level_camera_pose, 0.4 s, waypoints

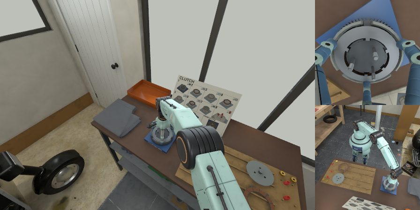R 31 722 492, -1 100 0, 6 0 100, 124, tips 0 -72 148, 60 34 147, -61 33 147. Base. Camera 776, 0 70 72, 100 0 0
R508681373499600500506500600124t500500500i500500500m500500500 B500500500

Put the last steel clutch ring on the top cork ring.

R508681373499600500506500600130t500497500i504502500m497502500
